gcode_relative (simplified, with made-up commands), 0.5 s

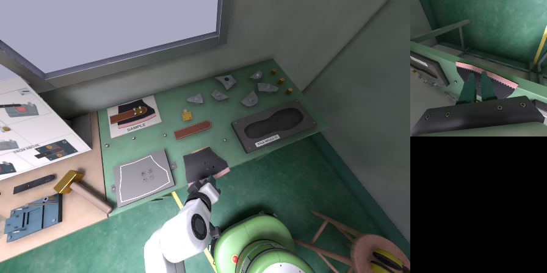R 529 143 37, 38 -42 -83, -17 85 -50, 16. Base. Head -22 67. Camera 496 173 552, 36 -15 -92, -38 -93 0

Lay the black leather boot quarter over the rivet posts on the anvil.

G91 G1 X-16.7 Y7.5 Z-10.7 A-17.2 B-7.4 C4.8 S15.8
